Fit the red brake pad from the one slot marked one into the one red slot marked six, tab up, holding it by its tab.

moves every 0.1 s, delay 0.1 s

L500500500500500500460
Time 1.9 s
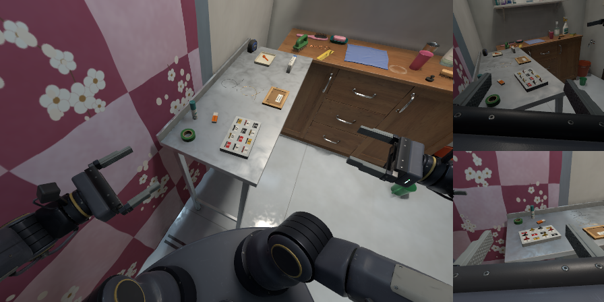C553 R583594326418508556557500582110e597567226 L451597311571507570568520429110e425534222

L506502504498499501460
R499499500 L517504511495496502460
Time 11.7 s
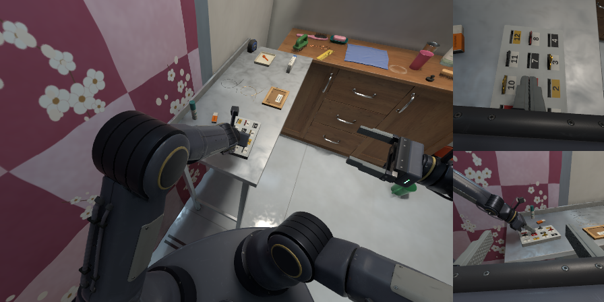C553 R583594325418508556557500582110e596567226 L514646377526571565593500463000e474551287

L499500500500500500536
hold
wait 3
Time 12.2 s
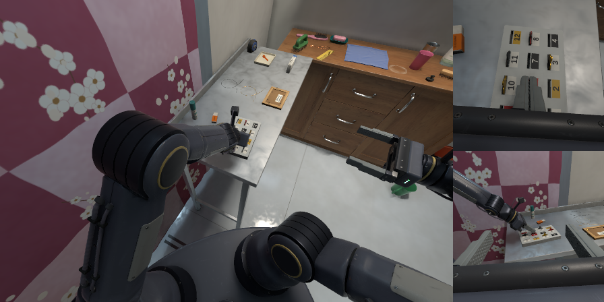C553 R583594325418508556557500582110e596567226 L514646377526571565593500463010e474551287

L500499499
hold
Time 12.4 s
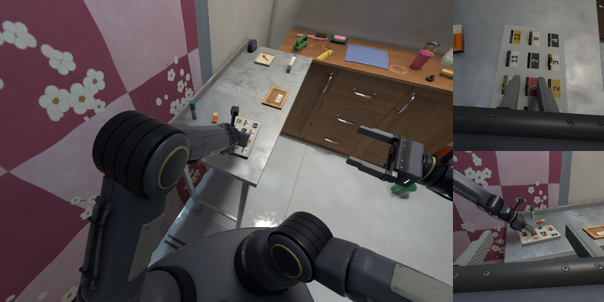C553 R583594325418508556557500582110e596567226 L514646377526571565593500463036e474551287

hold
L499498499
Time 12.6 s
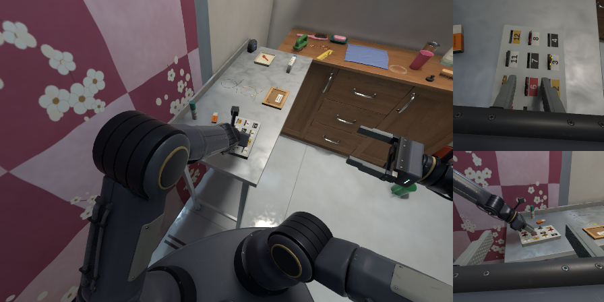C553 R583594325418508556557500582110e596567226 L514646377526571565593500463036e474551287

L498493496
L496487492
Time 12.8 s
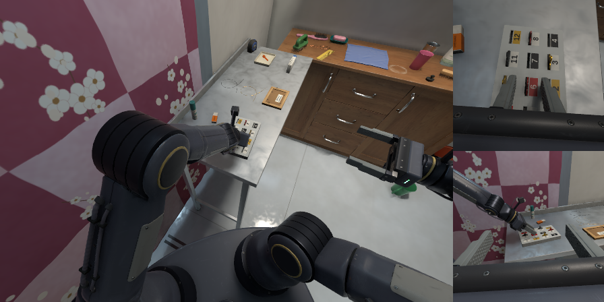C553 R583594325418508556557500582110e596567226 L514645376526571565593500463036e474550286

L495478487
L493470484
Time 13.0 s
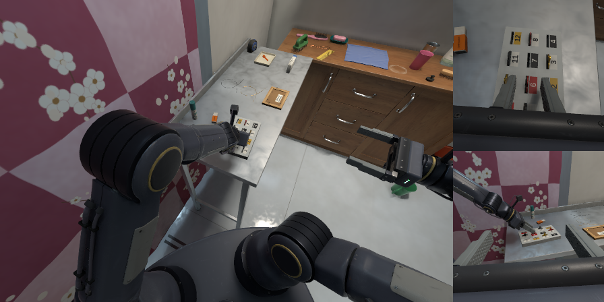C553 R583594325418508556556500583110e596567226 L513641374526571565593500463036e471547283

L493462482
L492459482
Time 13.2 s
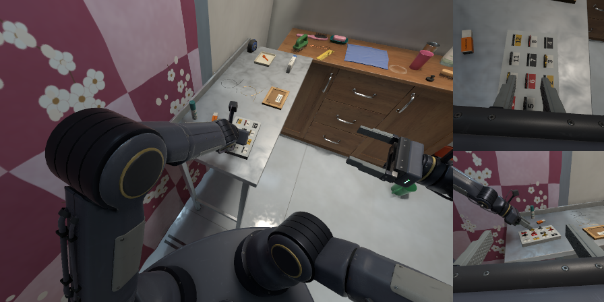C553 R583594325418508556556500583110e596567226 L512633370526571565593500463036e465542279

L493463484
L494471488
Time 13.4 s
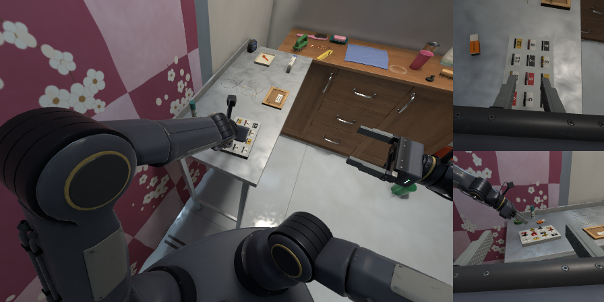C553 R583594325418508556556500583110e596567226 L510624367526571565593501463036e459539275

L497485494
hold
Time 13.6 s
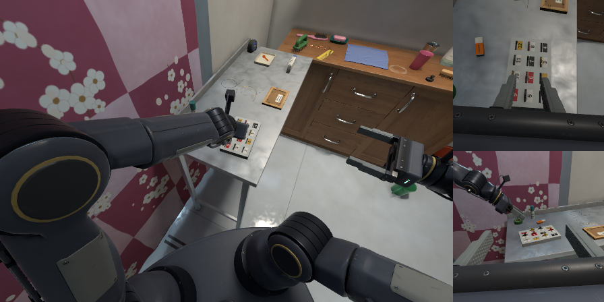C553 R583594326418508556556500583110e596567226 L510621365526571565593501463036e456537273

hold
hold
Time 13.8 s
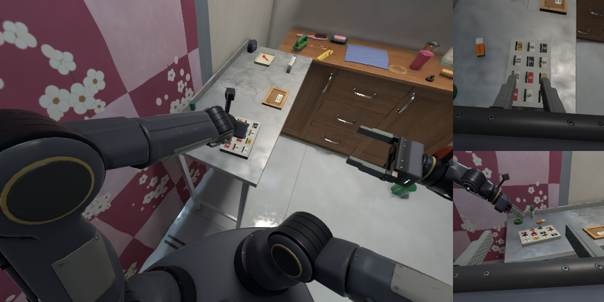C553 R583594325418508556557500582110e596567226 L510621365525571565593501463036e456538273

hold
hold
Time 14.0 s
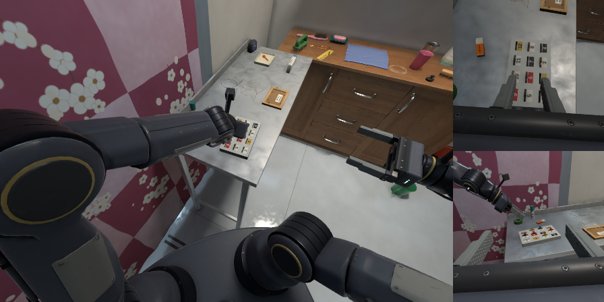C553 R583594325418508556557500582110e596567226 L510621365526571565593500463036e456538273

hold
hold
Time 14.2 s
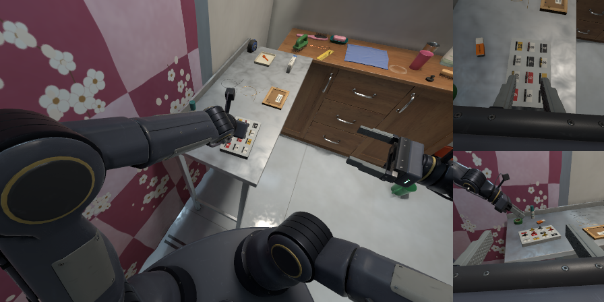C553 R583594325418508556557500582110e596567226 L510621365526571565593500463036e456538273

hold
L499499499
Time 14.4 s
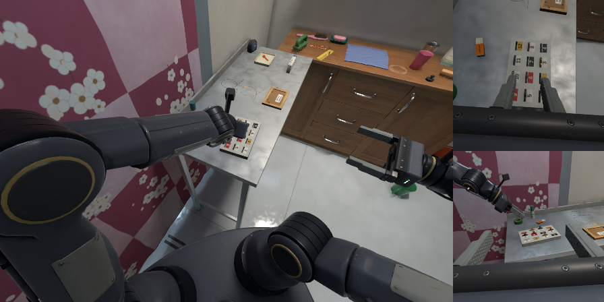C553 R583594325418508556557500582110e596567226 L510621365526571565593500463036e456538273

hold
hold
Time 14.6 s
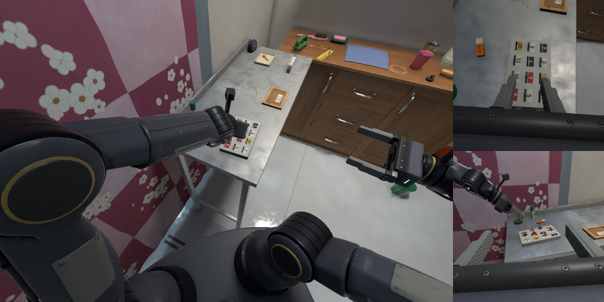C553 R583594325418508556557500582110e596567226 L510621365526571565593500463036e456538273

done
